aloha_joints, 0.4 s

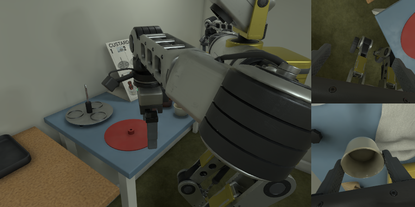R joints 83 141 -84 91 -98 87 -108, -21 -702 120, -13 -21 -97, 85 -53 0, 67. L joints 122 61 -102 131 -68 92 -100, 309 210 171, 0 0 -100, 18 -98 0, 110. Torso joints 348. Base. Camera 276 634 463, 4 -89 -46, -100 -4 0
[2.126, 1.057, -1.787, 2.291, -1.190, 1.604, -1.754, 1.00, 1.443, 2.455, -1.458, 1.581, -1.705, 1.525, -1.877, 0.61, 0.348, 0.000, 0.000, 0.000]

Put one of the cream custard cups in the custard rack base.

[2.126, 1.058, -1.787, 2.291, -1.190, 1.603, -1.754, 1.00, 1.424, 2.480, -1.404, 1.878, -1.674, 1.564, -1.743, 0.57, 0.348, 0.000, 0.000, 0.000]
